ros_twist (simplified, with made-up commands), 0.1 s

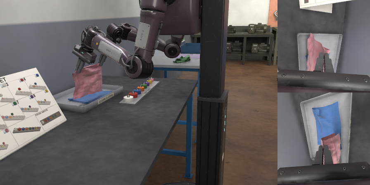R 540 -78 1017, 50 0 -87, -87 1 -50, 3. L 542 126 1017, 50 0 -87, 87 -1 50, 3. Base. Camera -311 1224 1280, 41 -87 -28, -91 -42 -3

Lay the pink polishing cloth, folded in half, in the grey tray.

right_twist: {linear: {x: 0.000, y: 0.000, z: 0.000}, angular: {x: 0.00, y: 0.00, z: 0.00}}
right_gripper: {position: 0.000}
left_twist: {linear: {x: 0.000, y: 0.000, z: 0.000}, angular: {x: 0.00, y: 0.00, z: 0.00}}
left_gripper: {position: 0.001}
cmd_vel: {linear: {x: 0.037, y: -0.046}, angular: {z: -0.01}}
